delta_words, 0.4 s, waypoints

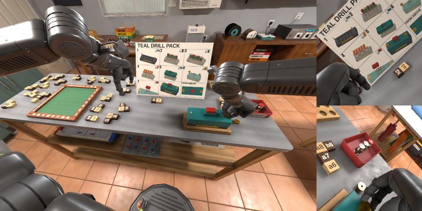R 286 363 282, 0 100 0, 99 0 17, 13, tips 14 32 124, 25 62 125, 5 57 124, -10 43 56, -22 42 51. L -135 248 346, 0 100 0, -31 0 -95, 39, tips 15 -9 124, 15 -83 125, 7 -43 74, -10 -40 66, -22 -39 60. Base. Head 18 40. Camera 419, -3 73 69, 100 4 0

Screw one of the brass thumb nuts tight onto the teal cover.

R up 1 away 2 cw 16 close 13t508530487i496480492m500489495r500499500l501500500 L away 1 tipaway 0 open 1t500500500i500501500m500500500r500500500l500500500 B500500500
